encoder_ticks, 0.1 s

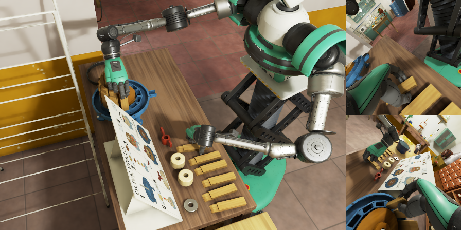R joints 75 23 -46 55 86 -86 -60, 620 -131 186, 1 1 -100, 15 99 1, 10, tips 15 34 124, 24 58 126, 6 59 126, -10 43 56, -22 42 51. L joints 46 43 -54 96 90 -78 -72, 413 109 15, 0 0 -100, 34 94 0, 38, tips 15 -20 125, 23 -74 126, 6 -73 125, -10 -40 66, -22 -39 60. Torso joints 270. Base. Camera 877 710 1018, -33 -59 -74, -88 47 2
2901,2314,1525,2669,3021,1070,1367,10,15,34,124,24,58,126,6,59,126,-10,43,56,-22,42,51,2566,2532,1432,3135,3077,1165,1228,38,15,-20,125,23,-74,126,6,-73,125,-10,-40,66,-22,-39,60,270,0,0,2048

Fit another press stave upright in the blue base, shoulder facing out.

2902,2314,1525,2669,3021,1069,1367,0,16,43,122,23,53,124,6,56,124,-10,43,56,-21,41,51,2565,2532,1432,3134,3077,1165,1227,24,15,-27,125,23,-67,126,6,-68,125,-10,-40,65,-21,-39,60,270,0,0,2048
